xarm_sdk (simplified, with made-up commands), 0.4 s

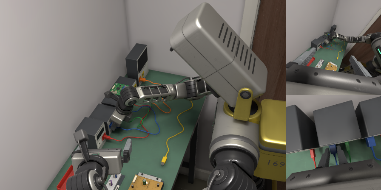R 526 -197 49, 41 -5 -91, -11 -99 0, 24. L 379 186 400, 15 -89 -43, -98 -20 8, 110. Base. Camera 102 704 1071, 23 -72 -66, -97 -26 -6
right.set_servo_cartesian([526.3, -197.2, 48.7, -180.0, -24.4, -6.6])
right.set_gripper_position(183)
left.set_servo_cartesian([379.1, 185.7, 399.8, 169.7, -64.3, -69.3])
left.set_gripper_position(850)
base.move(0.0, 0.0, 0.0)

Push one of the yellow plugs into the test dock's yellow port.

right.set_servo_cartesian([522.2, -196.4, 53.0, -180.0, -24.4, -6.1])
right.set_gripper_position(230)
left.set_servo_cartesian([378.8, 185.7, 399.8, 169.7, -64.3, -69.3])
base.move(0.1, 0.0, 0.0)
